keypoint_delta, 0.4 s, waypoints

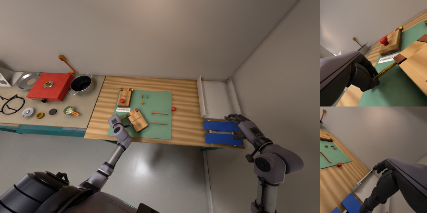R 385 572 147, -7 94 33, -21 -34 92, 96, tips 15 -12 123, 26 105 124, 5 106 125, -16 106 122, -40 102 103. L -330 814 271, -22 95 22, 53 31 -79, 5, tips 15 -35 124, 21 -54 126, 5 -55 126, -12 -43 56, -28 -40 51. Base. Camera 1720, 0 90 43, 100 0 0

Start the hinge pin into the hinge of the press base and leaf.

R501501500497500500499499500t500500500i500500500r500500500 L508500506497498504503502496t501487496i499508497m500507497r500500500l500501500 B500500500
